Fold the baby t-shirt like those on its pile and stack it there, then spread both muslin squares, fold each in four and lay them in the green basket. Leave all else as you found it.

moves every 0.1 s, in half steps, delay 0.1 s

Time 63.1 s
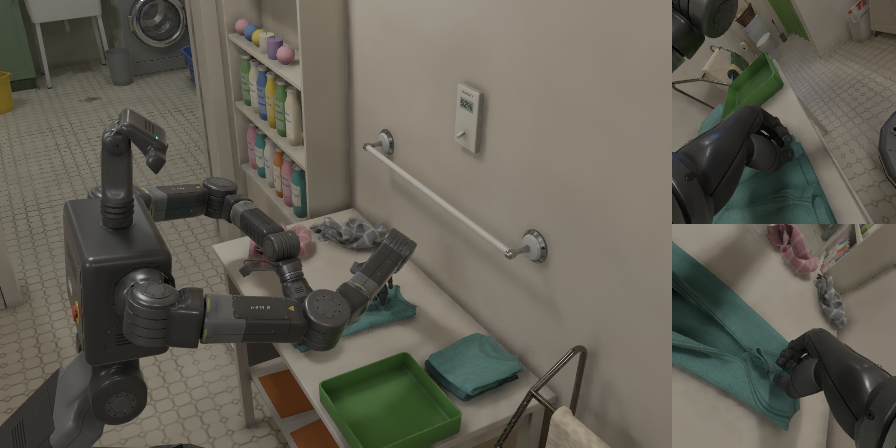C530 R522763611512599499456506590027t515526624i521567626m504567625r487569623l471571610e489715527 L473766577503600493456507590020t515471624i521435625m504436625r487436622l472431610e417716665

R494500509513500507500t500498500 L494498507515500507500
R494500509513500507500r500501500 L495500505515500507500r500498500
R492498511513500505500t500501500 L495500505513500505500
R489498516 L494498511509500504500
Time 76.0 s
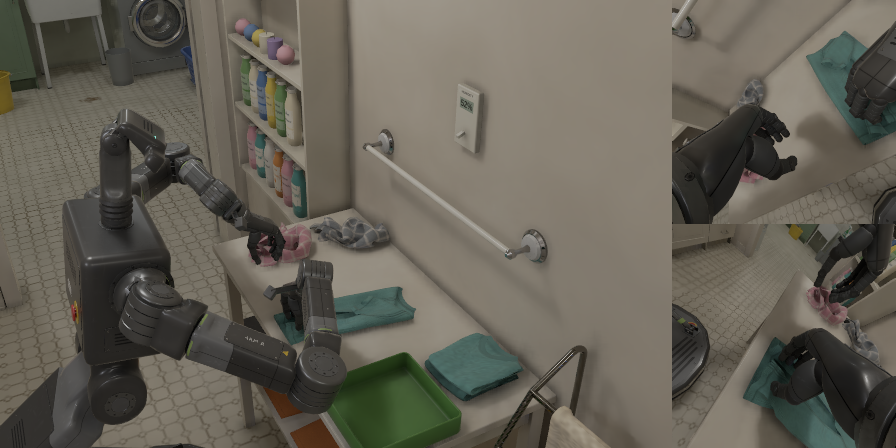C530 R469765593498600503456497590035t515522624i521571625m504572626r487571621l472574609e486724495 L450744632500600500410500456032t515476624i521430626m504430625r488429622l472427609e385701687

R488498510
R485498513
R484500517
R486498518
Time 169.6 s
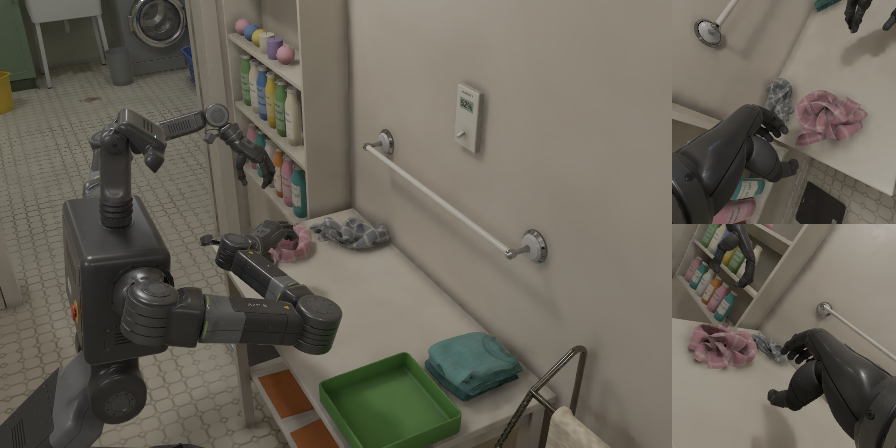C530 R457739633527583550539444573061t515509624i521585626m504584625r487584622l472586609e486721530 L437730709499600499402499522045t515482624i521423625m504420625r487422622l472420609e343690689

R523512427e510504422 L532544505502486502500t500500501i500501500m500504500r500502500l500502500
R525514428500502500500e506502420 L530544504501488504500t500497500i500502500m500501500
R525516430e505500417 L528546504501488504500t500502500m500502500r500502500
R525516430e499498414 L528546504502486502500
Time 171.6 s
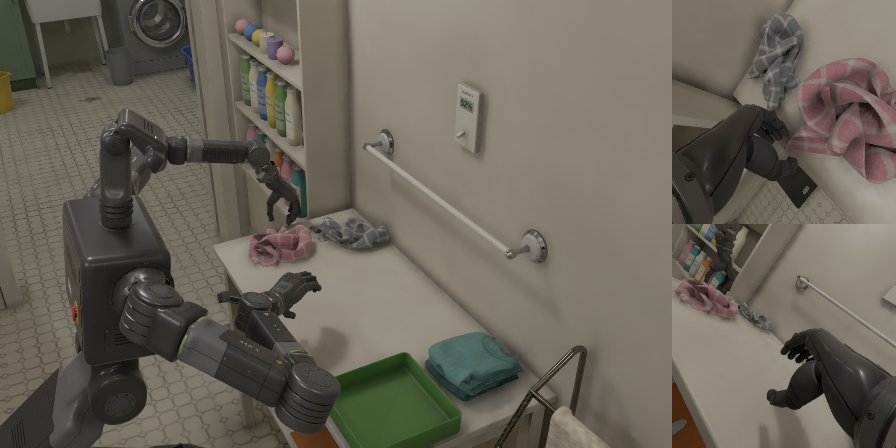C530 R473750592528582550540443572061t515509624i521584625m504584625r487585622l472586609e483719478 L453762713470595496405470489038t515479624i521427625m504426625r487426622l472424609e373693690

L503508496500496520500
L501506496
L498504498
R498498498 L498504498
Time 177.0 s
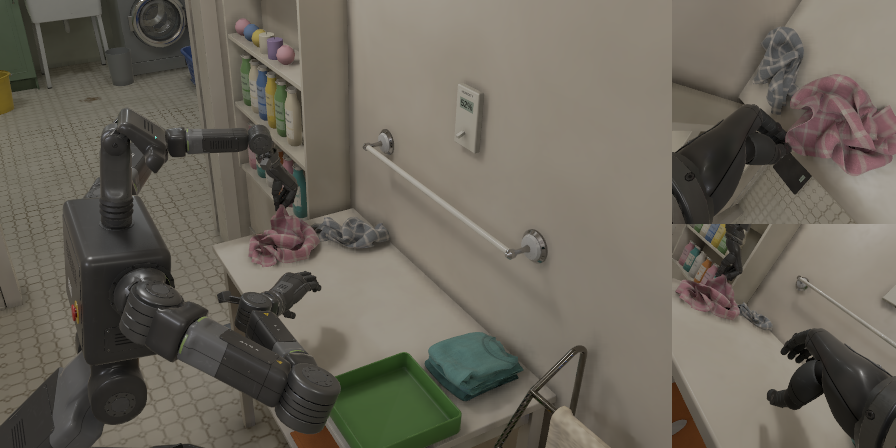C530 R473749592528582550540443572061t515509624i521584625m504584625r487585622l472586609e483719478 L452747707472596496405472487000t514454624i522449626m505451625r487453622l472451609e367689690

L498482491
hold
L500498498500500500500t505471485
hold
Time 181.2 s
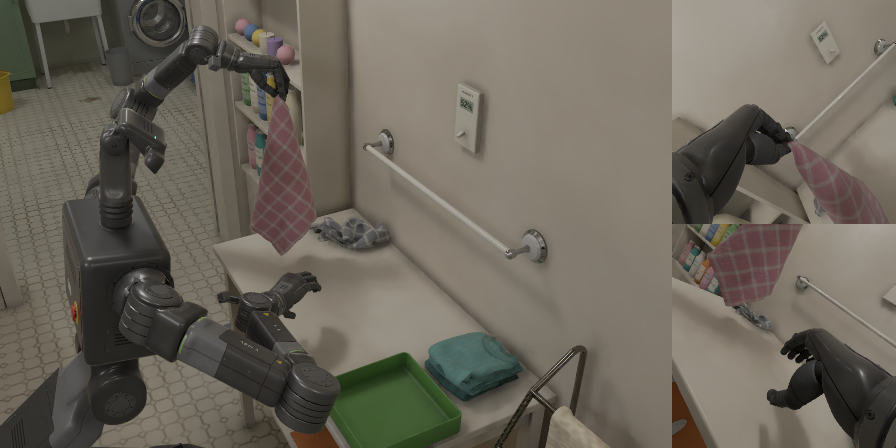C530 R473750592528582550540443572061t515509624i521584625m504584625r487585622l472586609e483719478 L464645663541591506410542487000t514454624i522449626m504450625r487453622l472451609e365661684

L506462471
L502484488501500496500
hold
hold
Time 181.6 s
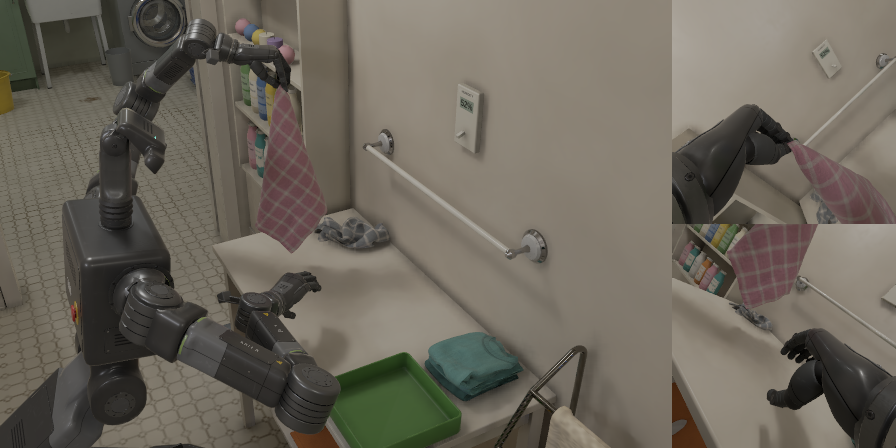C530 R473750592528582550540443572061t515509624i521584625m504584625r487585622l472586609e483719478 L465639658546589507412546488000t514454624i522449626m504450625r487453622l472451609e368657682

hold
hold
hold
hold
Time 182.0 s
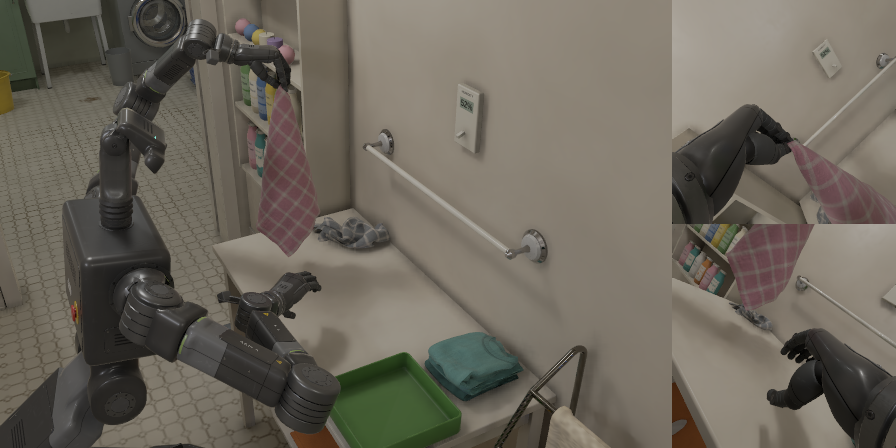C530 R473749592528582550540443572061t515509624i521584625m504585625r487585622l472586609e483719478 L465639658546589507412547488000t514454624i522449626m504450625r487453622l472451609e368657682

hold
hold
hold
hold
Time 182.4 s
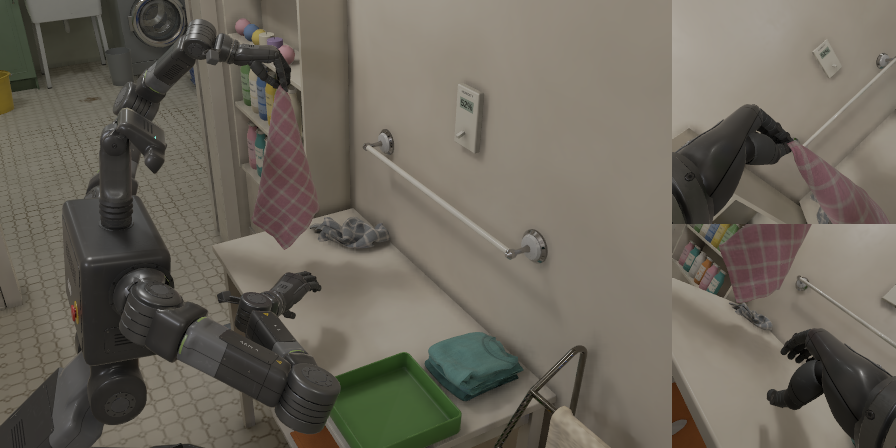C530 R473750592528582550540443572061t515509624i521584625m504585625r487585622l472586609e483719478 L465639658546589507412546488000t514454624i522449626m504450625r487453622l472451609e368657682

hold
hold
hold
hold
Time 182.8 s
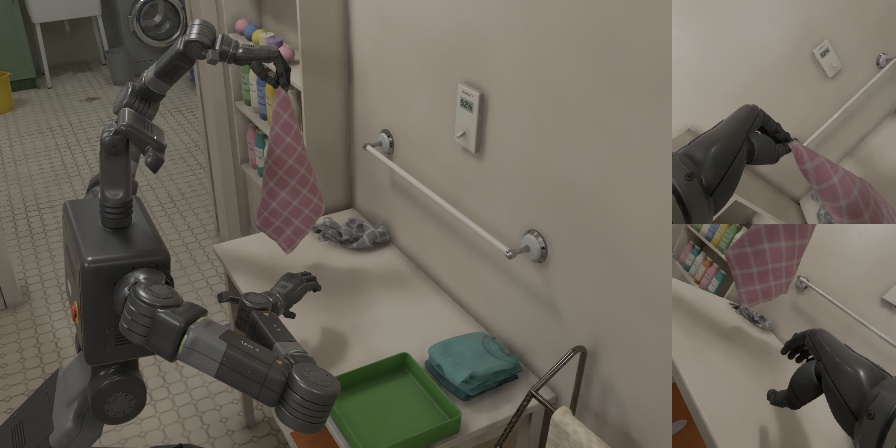C530 R473750592528582550540443572061t515509624i521584625m504584625r487585622l472586609e483719478 L465639658546589507412546488000t514454624i522449626m504450625r487453622l472451609e368657682

hold
hold
hold
hold
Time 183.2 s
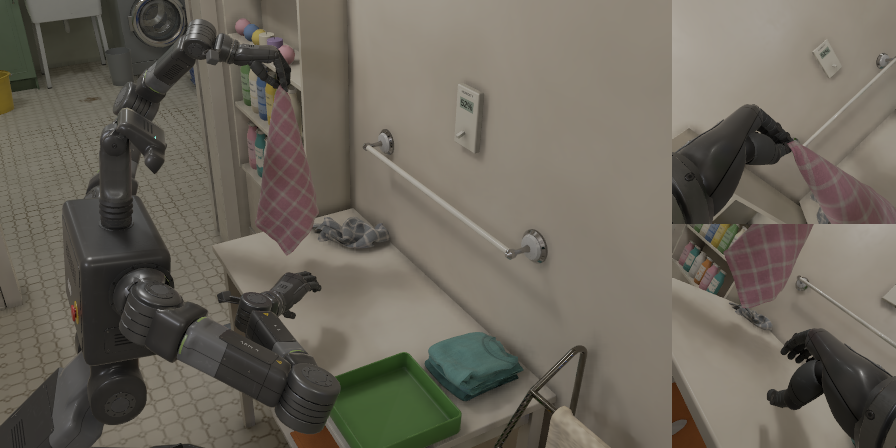C530 R473750592528582550540443572061t515509624i521584625m504585625r487585622l472586609e483719478 L465639658546589507412546488000t514454624i522449626m504450625r487453622l472451609e368657682

hold
hold
hold
hold
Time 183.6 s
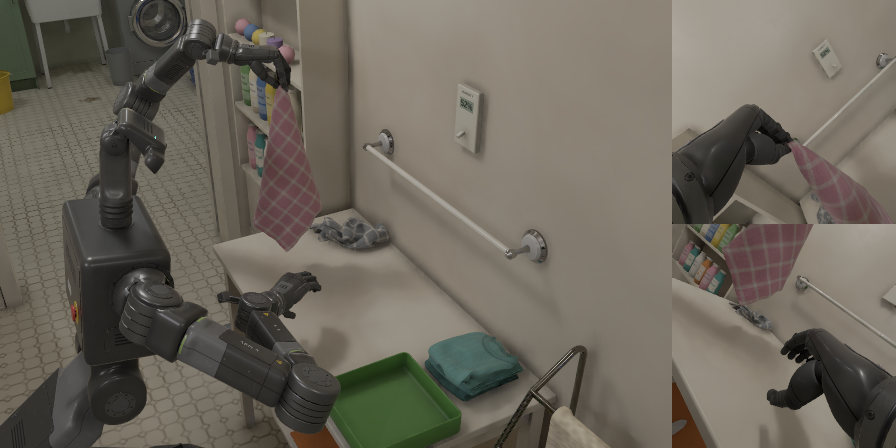C530 R473750592528582550540443572061t515509624i521584625m504585625r487585622l472586609e483719478 L465639658546589507412546488000t514454624i522449626m504450625r487453622l472451609e368657682

hold
hold
hold
hold
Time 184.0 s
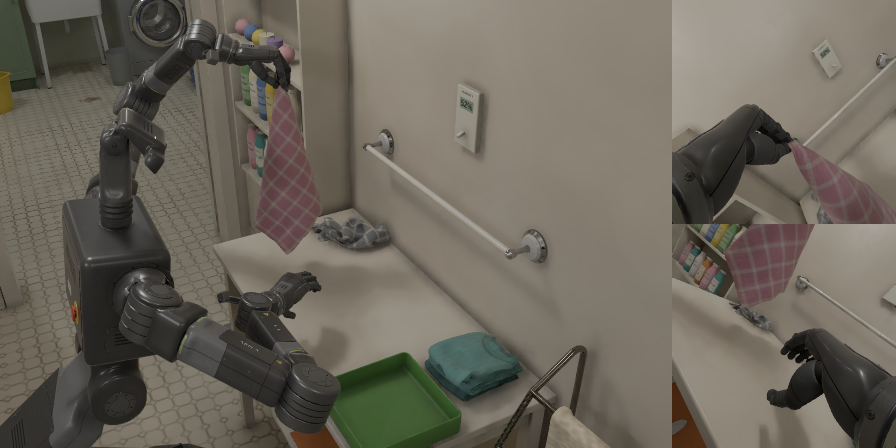C530 R473750592528582550540443572061t515509624i521584625m504584625r487585622l472586609e483719478 L465639658546589507412546488000t514454624i522449626m504450625r487453622l472451609e368657682

hold
hold
hold
hold
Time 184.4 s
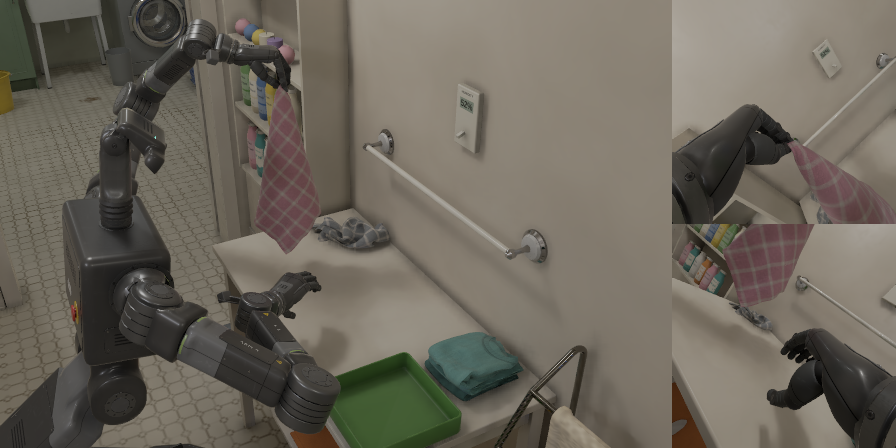C530 R473750592528582550540443572061t515509624i521584625m504584625r487585622l472586609e483719478 L465639658546589507412546488000t514454624i522449626m504450625r487453622l472451609e368657682

hold
hold
hold
hold
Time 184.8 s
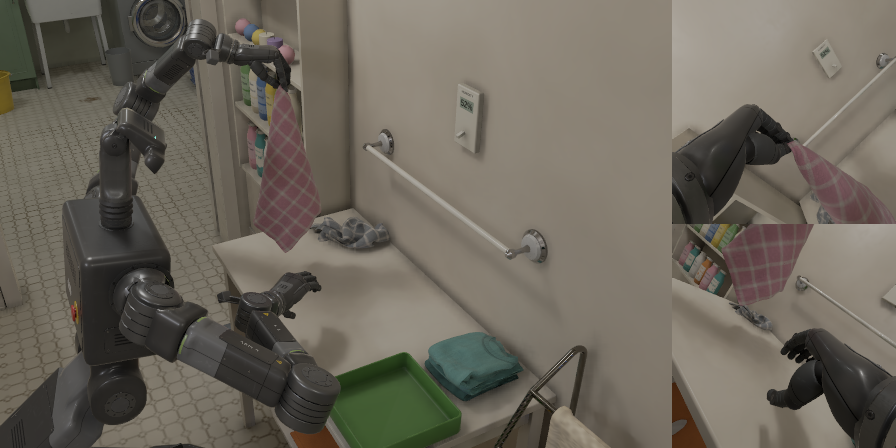C530 R473750592528582550540443572061t515509624i521584625m504584625r487585622l472586609e483719478 L465639658546589507412546488000t514454624i522449626m504450625r487453622l472451609e368657682

hold
hold
hold
hold
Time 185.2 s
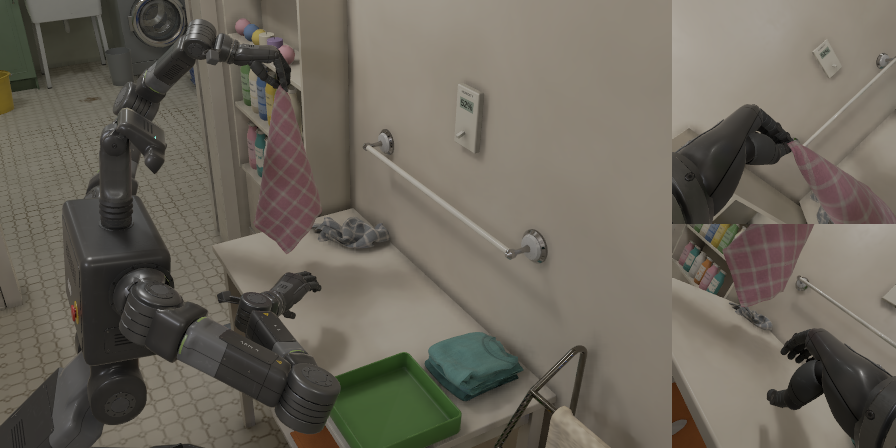C530 R473750592528582550540443572061t515509624i521584625m504584625r487585622l472586609e483719478 L465639658546589507412546488000t514454624i522449626m504450625r487453622l472451609e368657682

hold
hold
hold
hold
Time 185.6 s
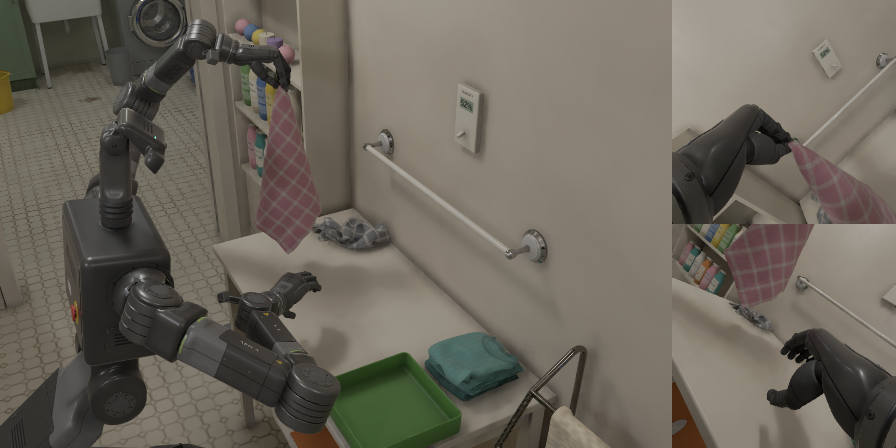C530 R473750592528582550540443572061t515509624i521584625m504584625r487585622l472586609e483719478 L465639658546589507412546488000t514454624i522449626m504450625r487453622l472451609e368657682

hold
hold
hold
hold
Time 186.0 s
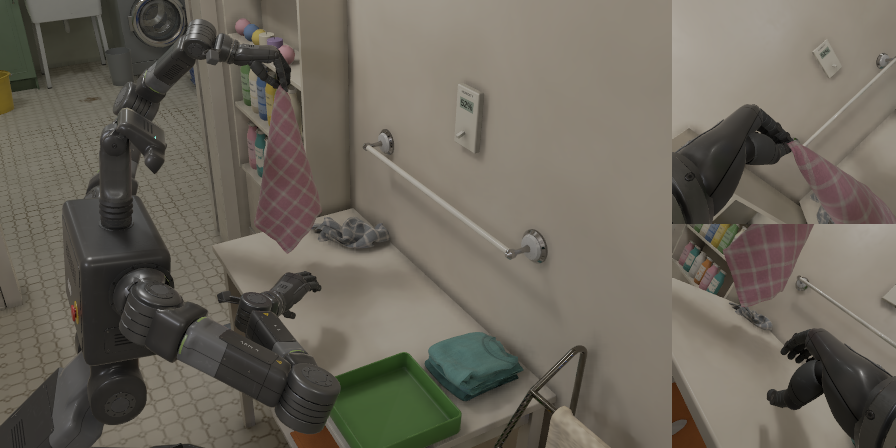C530 R473750592528582550540443572061t515509624i521584625m504584625r487585622l472586609e483719478 L465639658546589507412546488000t514454624i522449626m504450625r487453622l472451609e368657682

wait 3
L495500495500486502500
L491502494499474506500
L489504494498468508500
L489506494498466508500
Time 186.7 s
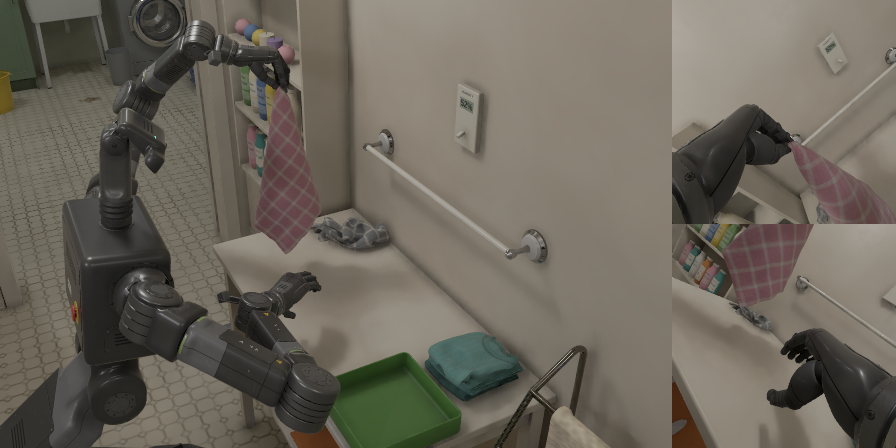C530 R473749592528582550540443572061t515509624i521584625m504584625r487585622l472586609e483719478 L464640658543590511413544477000t514454624i523449626m504450625r487453622l472451609e369654680

L489506494498466508500e506466479
L489506494496466507500
L489504496496466507500
L489506496496466507500
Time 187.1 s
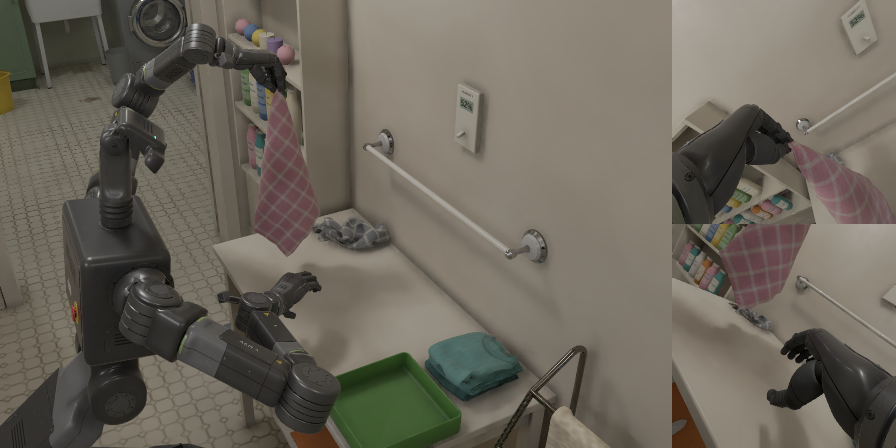C530 R473749592528582550540443572061t515509624i521584625m504584625r487585622l472586609e483719478 L462641658535592518418539458000t514454624i523449626m504450625r487453622l472451609e370649677

L491504496496468507500
L489506496494468507500
L489506496494466507500
L489506496495466505500
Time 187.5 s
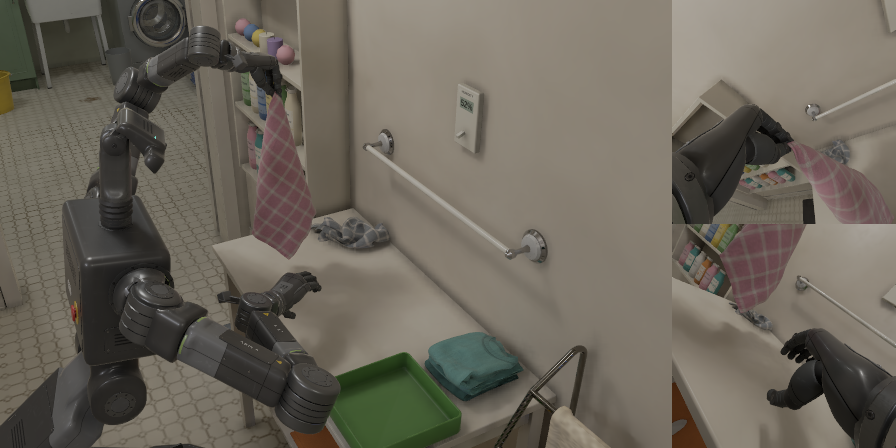C530 R473750592528582550540443572061t515509624i521584625m504584625r487585622l472586609e483719478 L460643657526594522428534439000t514453624i523448626m504450625r487453622l472451609e373644673

L491504496495468505500
L490506498495468505500
L490504498495466505500e518478473
L490504498495466503500e518478473
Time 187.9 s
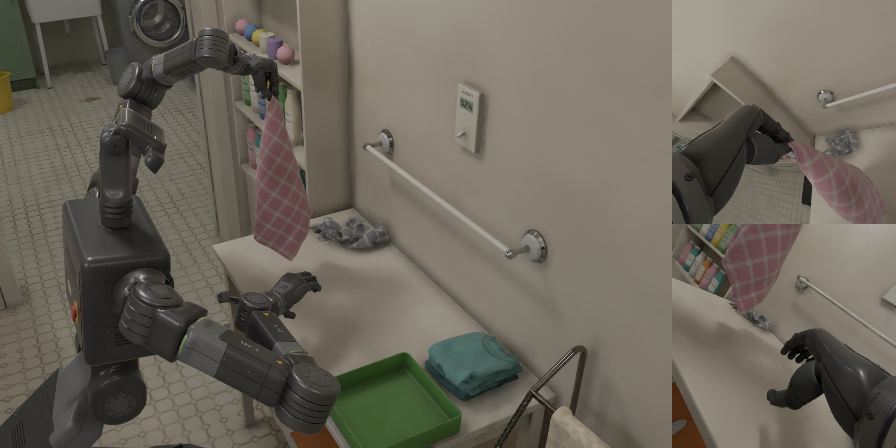C530 R473750592528582550540443572061t515509624i521584625m504584625r487585622l472586609e483719478 L458645657517596523444528422000t514453624i523448626m504451625r487453622l472451609e378640668

L490504498495466503500e519482475
L492504498495468503500e515480475
L492506500495468503500e507472467
L492504500495466503500e500466459
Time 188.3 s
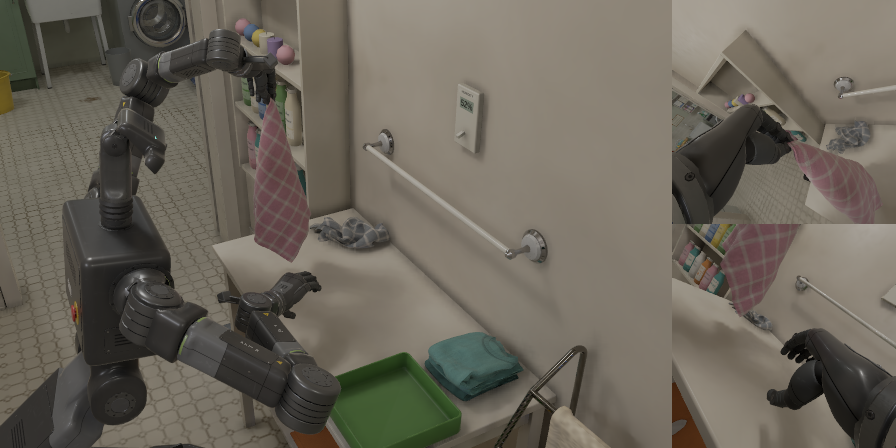C530 R473749592528582550540443572061t515509624i521584625m504584625r487585622l472586609e483719478 L456647657508597522466524409000t514453624i523448626m504451624r487453622l472451609e381634661

L492504500496466501500e499464457
L492504498494468501500e499466455
L490504498494468501500e501470455
L492504500496466499500e505474454
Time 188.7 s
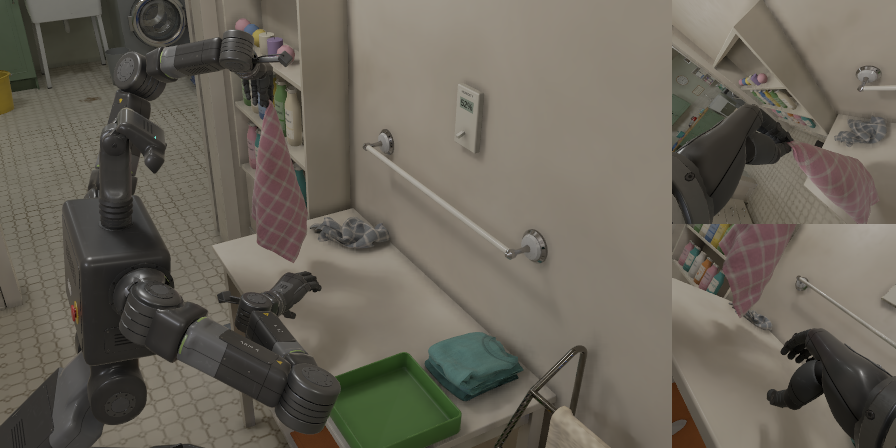C530 R473749592528582550540443572061t515509624i521584625m504584625r487585622l472586609e483719478 L455648657502598520486520403000t515453624i523448626m504451625r487453622l472451609e381628654

L492504500496466499500e505474454
L490504500494468499500e507476455
L490504500494468499500e509480455
L489502502496470499500e511484457
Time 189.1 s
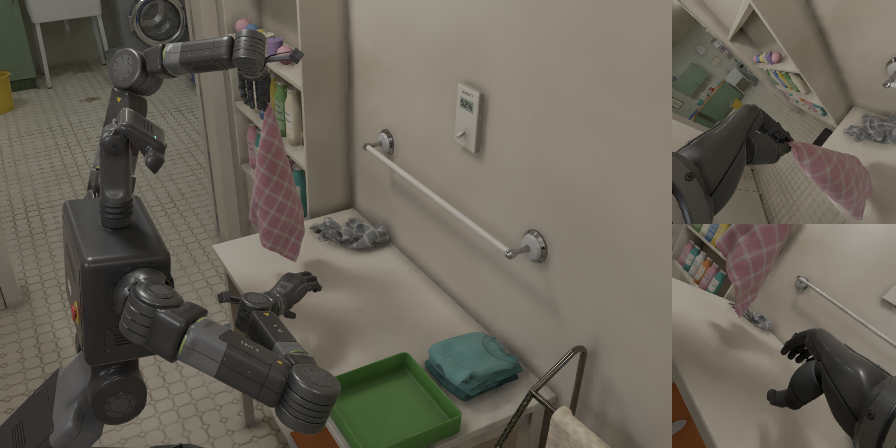C530 R473749592528582550540443572061t515509624i521584625m504584625r487585622l472586609e483719478 L453650657498599516512516402000t515453623i523447626m505451624r487453622l472451609e382622643

L494500501498480500500e508490471
L496498499498492500500
hold
hold
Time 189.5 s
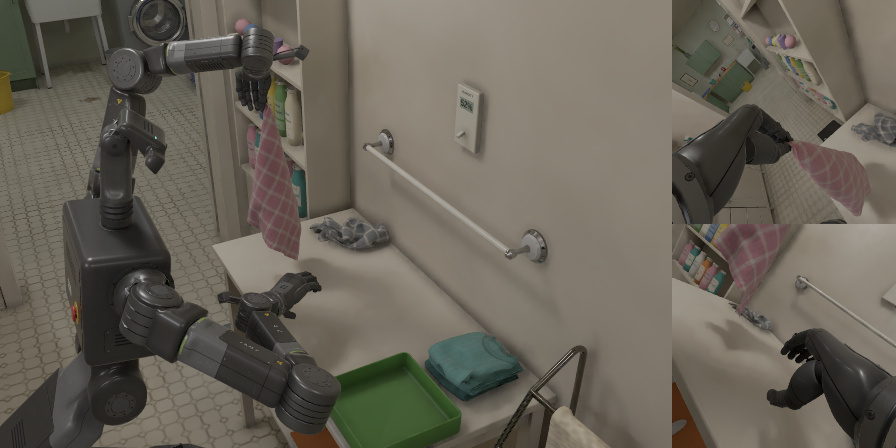C530 R473749592528582550540443572061t515509624i521584625m504585625r487585622l472586609e483719478 L452650657496599514524514404000t515452623i523447626m504451625r487453622l472451609e383621639

hold
hold
hold
hold
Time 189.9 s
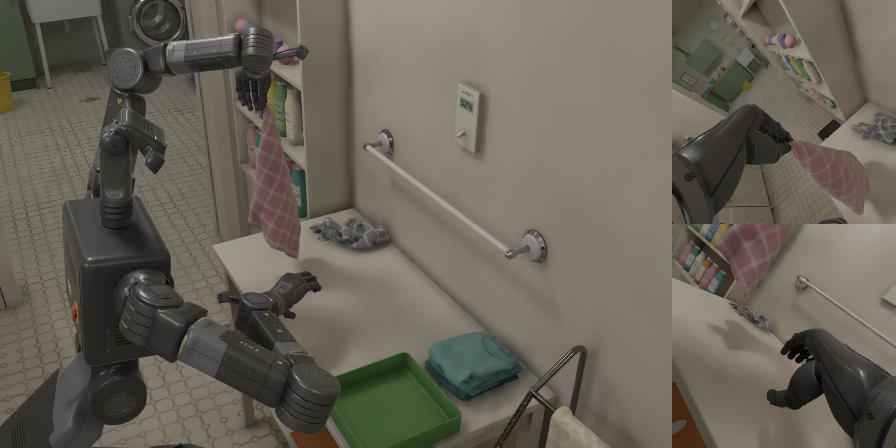C530 R473750592528582550540443572061t515509624i521584625m504584625r487585622l472586609e483719478 L452650657496599513524514404000t515452623i523447626m504451625r487453622l472451609e383621639

hold
L495500503
hold
hold
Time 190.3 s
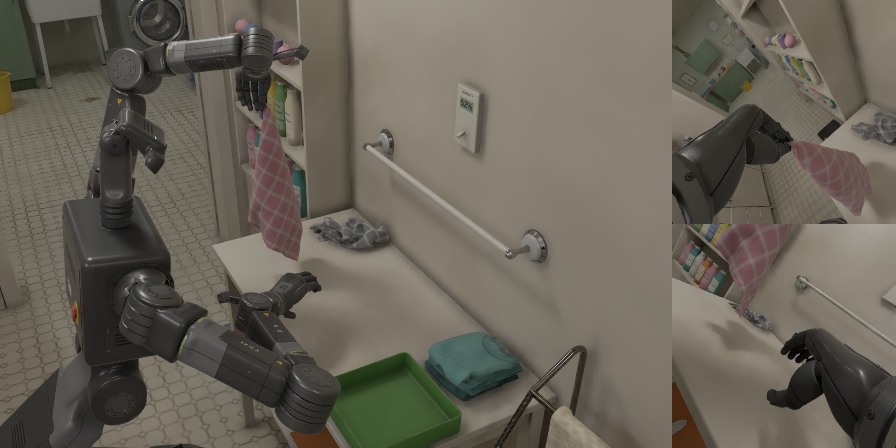C530 R473750592528582550540443572061t515509624i521584625m504584625r487585622l472586609e483719478 L452650657496599513524514404000t515452623i523447626m504451625r487453622l472451609e383621640

hold
hold
hold
hold
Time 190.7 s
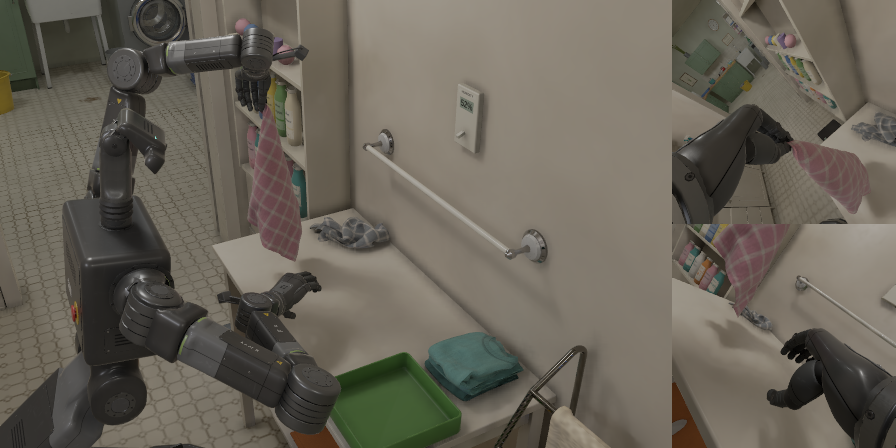C530 R473750592528582550540443572061t515509624i521584625m504584625r487585622l472586609e483719478 L452650657496599513524514404000t515452623i523447626m504451625r487453622l472451609e383621640

hold
hold
hold
hold
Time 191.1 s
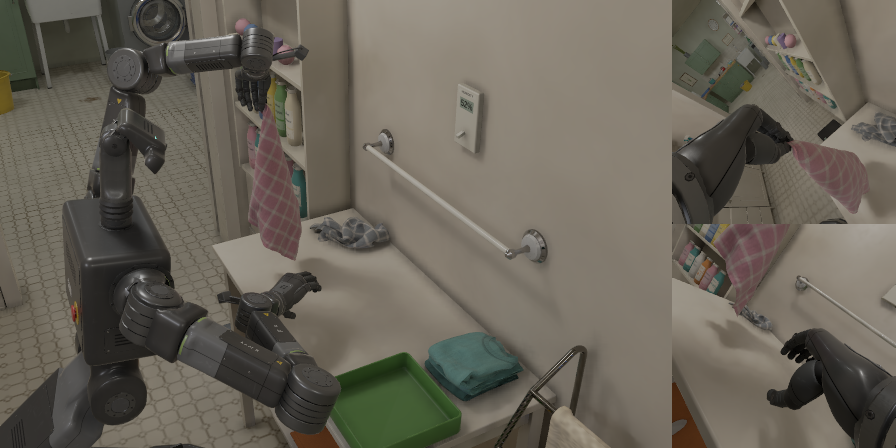C530 R473750592528582550540443572061t515509624i521584625m504584625r487585622l472586609e483719478 L452650657496599513524514404000t515452623i523447626m504451625r487453622l472451609e383621640

hold
hold
hold
hold
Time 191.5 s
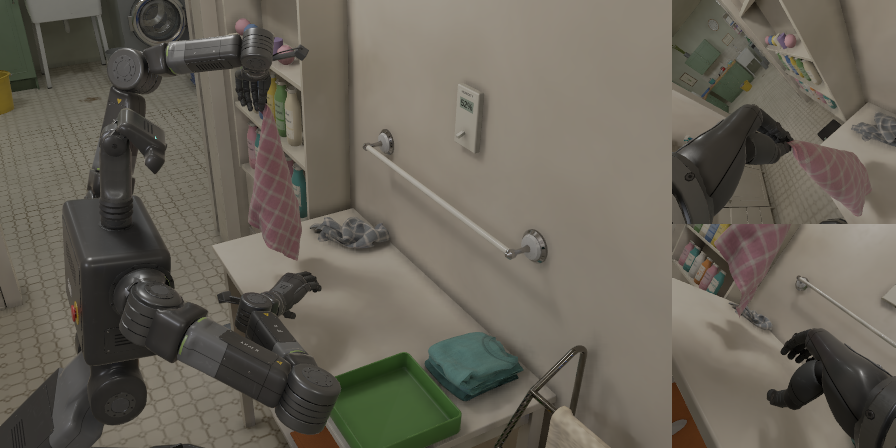C530 R473750592528582550540443572061t515509624i521584625m504584625r487585622l472586609e483719478 L452650657496599513524514404000t515452623i523447626m504451625r487453622l472451609e383621640

hold
hold
hold
hold
hold
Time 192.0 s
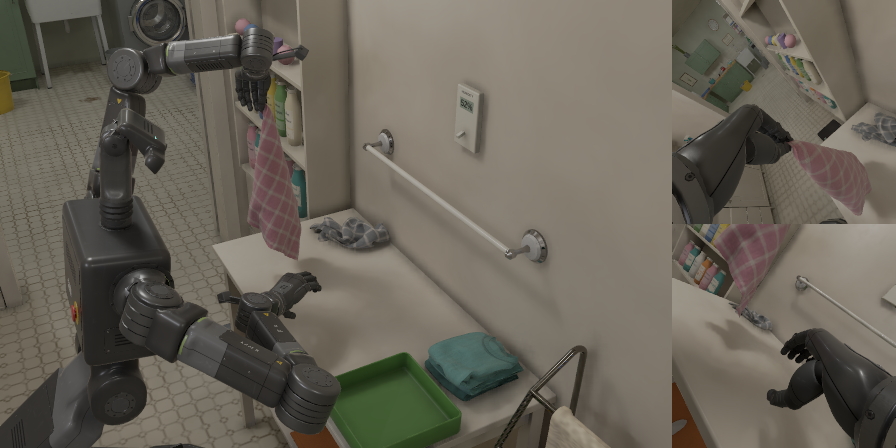C530 R473750592528582550540443572061t515509624i521584625m504584625r487585622l472586609e483719478 L452650657496599513524514404000t515452623i523447626m504451625r487453622l472451609e383621640

hold
hold
hold
hold
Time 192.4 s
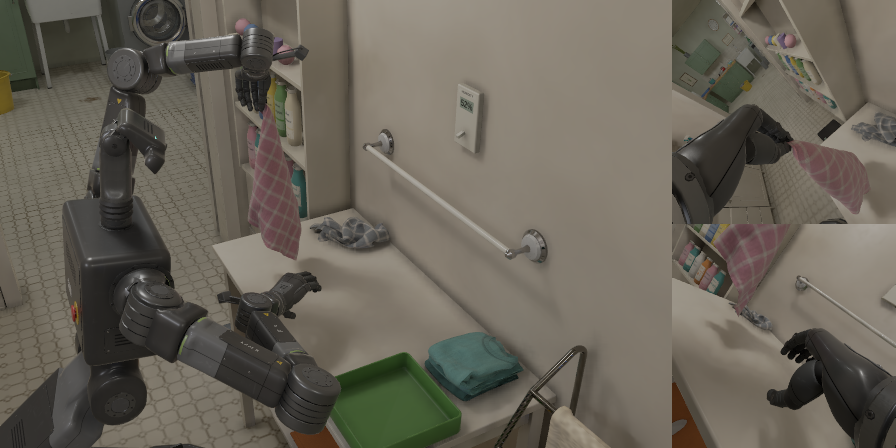C530 R473750592528582550540443572061t515509624i521584625m504585625r487585622l472586609e483719478 L452650657496599513524514404000t515452623i523447626m504451625r487453622l472451609e383621640

hold
hold
hold
hold
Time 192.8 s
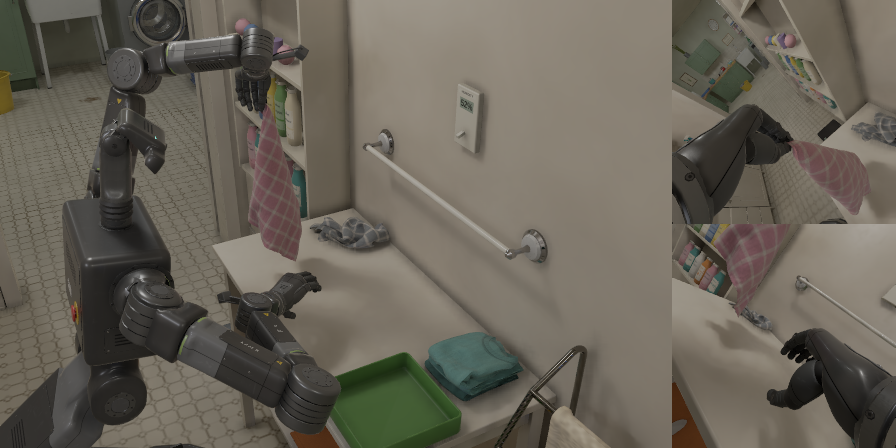C530 R473750592528582550540443572061t515509624i521584625m504585625r487585622l472586609e483719478 L452650657496599513524514404000t515452623i523447626m504451625r487453622l472451609e383621640

hold
hold
L498498500500514500500
L496498497500530502500e478506526
L495498497500538502500
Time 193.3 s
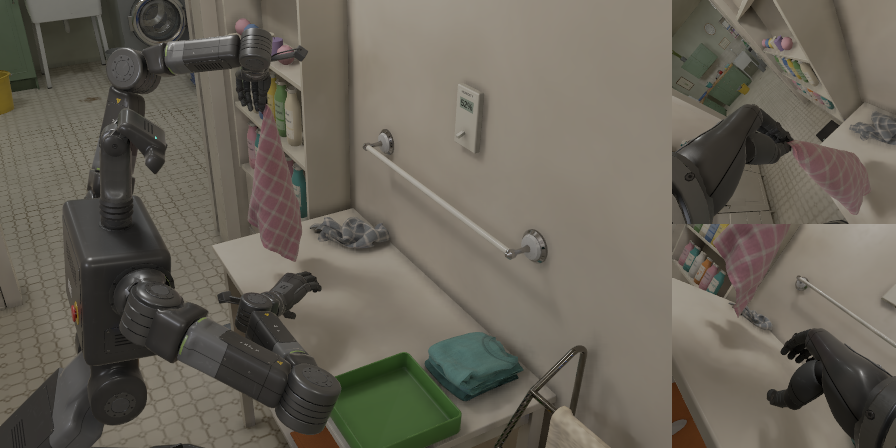C530 R473750592528582550540443572061t515509624i521584625m504584625r487585622l472586609e483719478 L452650657497599514514514402000t515452623i523447626m504451625r487453622l472451609e381621642

L494498499500538502500e474512537
L496498497500538502500
L496500497502538502500e478516538
L496500497502538502500e481520543
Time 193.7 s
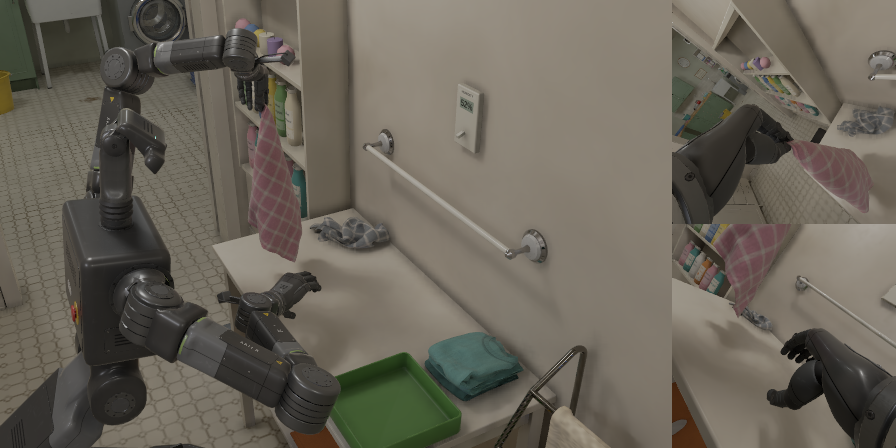C530 R473750592528582550540443572061t515509624i521584625m504584625r487585622l472586609e483719478 L452650657499599515486514402000t514452623i523447626m504450625r487453622l472451609e376624649

L495498497500536502500
R498498500 L496498497500538502500
L496498497502538502500t505474486e482524535
L496500497502538502500
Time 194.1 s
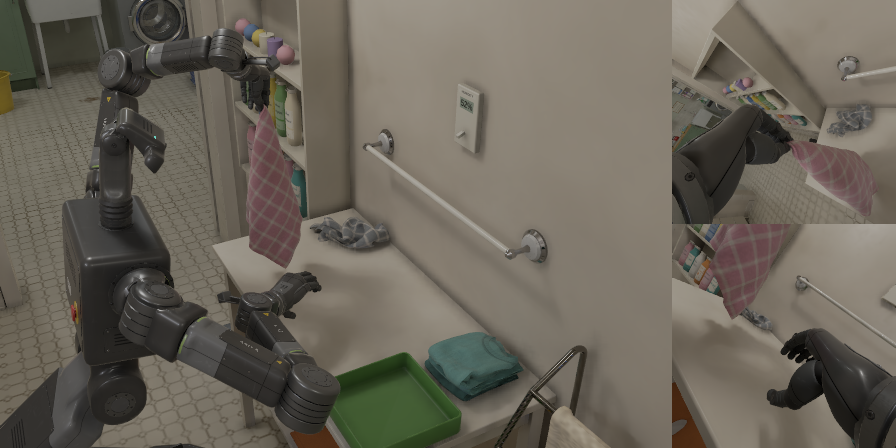C530 R473750592528582550540443572061t515509624i521584625m504584625r487585622l472586609e483719478 L452651656501599515463514408000t514451623i523447626m504449626r487453622l472451609e372627655

L496500497502538502500e488530538
L495498497502538502500e490532541
L495498497500538502500
L496500497500538502500e493532535
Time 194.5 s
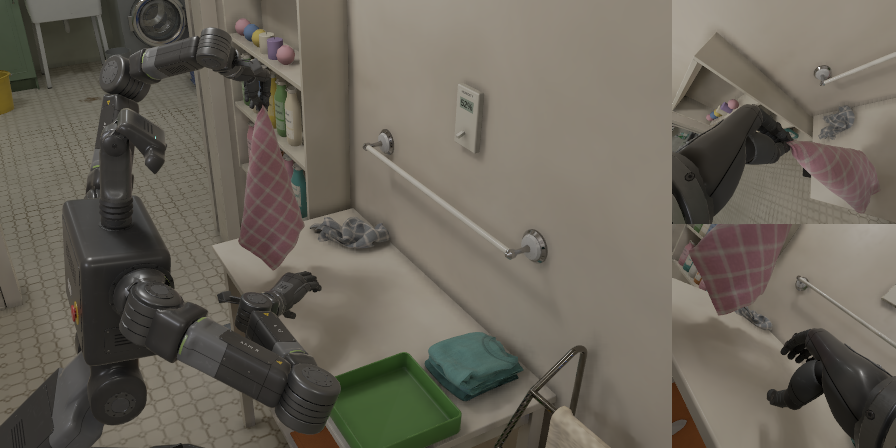C530 R473749592528582550540443572061t515509624i521584625m504585625r487585622l472586609e483719478 L451651656503599515437514424000t513451623i523448626m504448626r487453622l472451609e369635665

L497500495502538502500e497534534
L497500495504538503500e499536533
L496498497502538500500
L496498497502538500500
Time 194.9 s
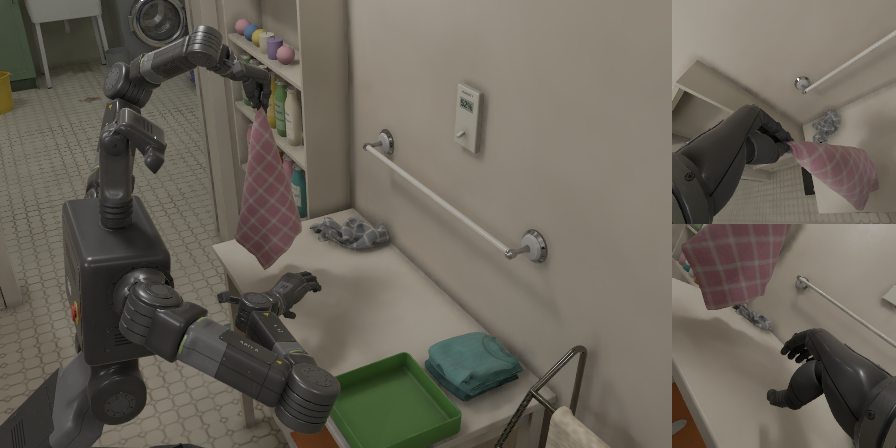C530 R473750592528582550540443572061t515509624i521584625m504584625r487585622l472586609e483719478 L451651655505599516420514441000t513451623i523448626m504448626r487453622l472451609e368640670

L495498497502538500500
L495498495502538500500e496528522
L497500495502538502500e503532523
L496500497502536500500
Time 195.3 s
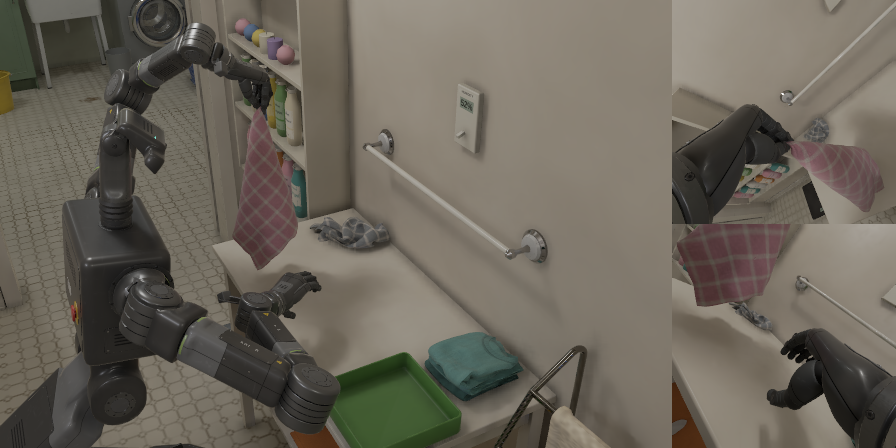C530 R473749592528582550540443572061t515509624i521584625m504584625r487585622l472586609e483719478 L451651655509598515407514465000t513450623i523448626m504447626r487453622l472451609e366646675

L496498497502538500500
L495498495502538500500
L497498495504538501500
L497498495504538501500
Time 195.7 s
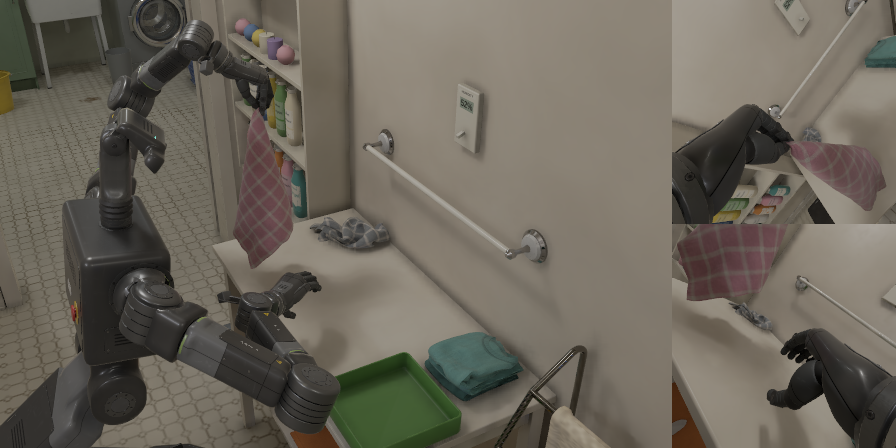C530 R473749592528582550540443572061t515509624i521584625m504584625r487585622l472586609e483719478 L451651654513598514401514495000t513450622i523448626m504447627r487453622l472451609e366652679

L497500495504538501500
L495500493506538501500
L495498493508538502500
L495498493508538500500t506476487
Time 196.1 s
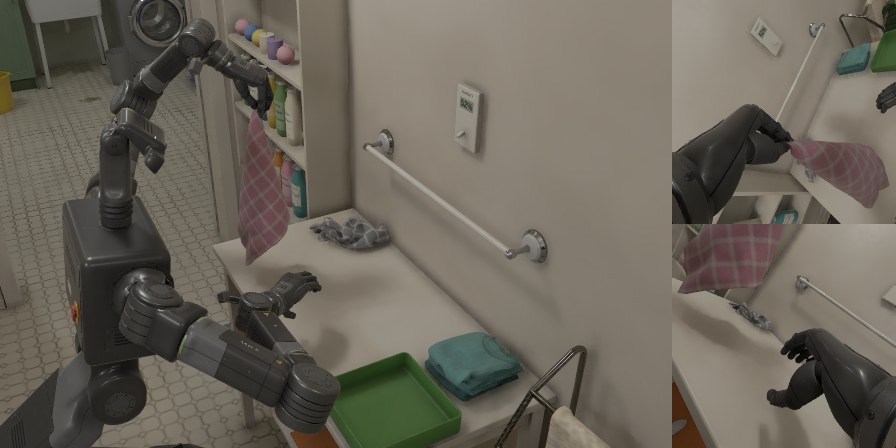C530 R473750592528582550540443572061t515509624i521584625m504584625r487585622l472586609e483719478 L450652653515598514403512519000t513450622i523448626m504447627r487453622l472451609e366655681

L497498493506534499500
L497498495504522501500
hold
hold
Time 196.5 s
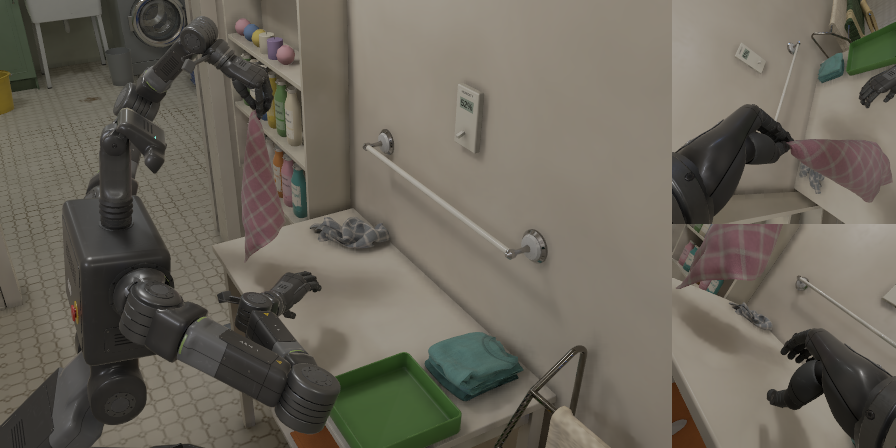C530 R473750592528582550540443572061t515509624i521584625m504584625r487585622l472586609e483719478 L450652653518597515408511539000t513450622i523448626m504447627r487453622l472451609e368657682

hold
hold
hold
L499498496
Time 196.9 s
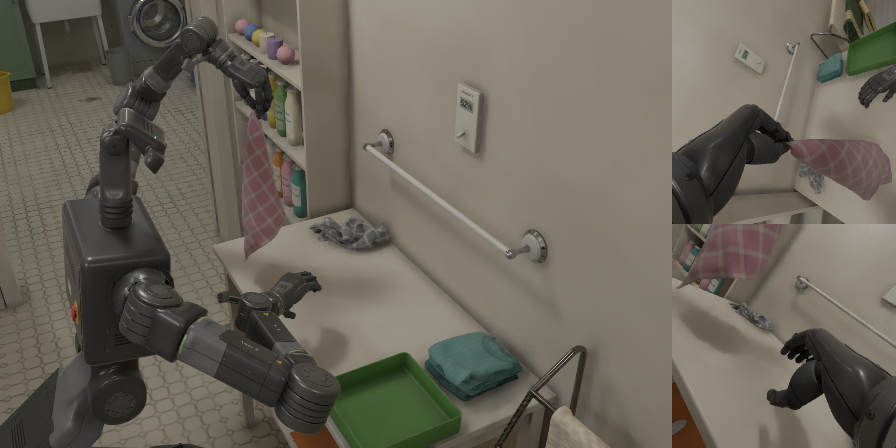C530 R473749592528582550540443572061t515509624i521584625m504584625r487585622l472586609e483719478 L450652653518597515408511539000t513450622i523448626m504447627r487453622l472451609e368657682

hold
hold
hold
hold
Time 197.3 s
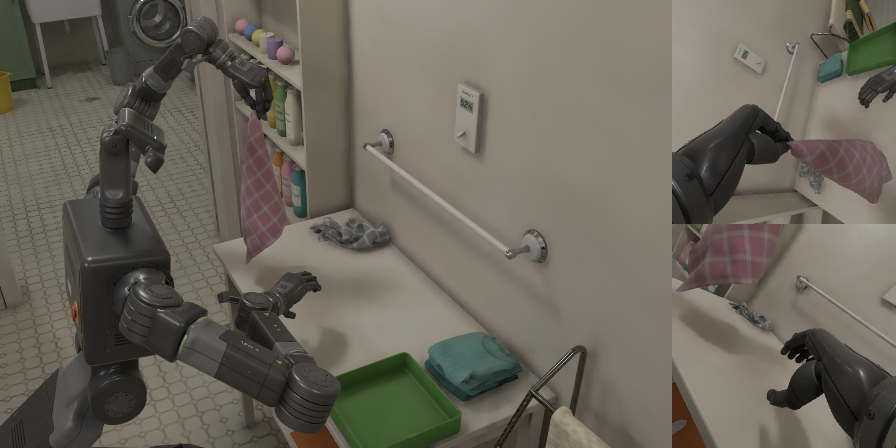C530 R473749592528582550540443572061t515509624i521584625m504585625r487585622l472586609e483719478 L450652652518597515408511539000t513450622i523448626m504447627r487453622l472451609e368657682

L496498497504516499500e498500500
L497498495506530499500
L495498493506538499500
L495498493507538497500
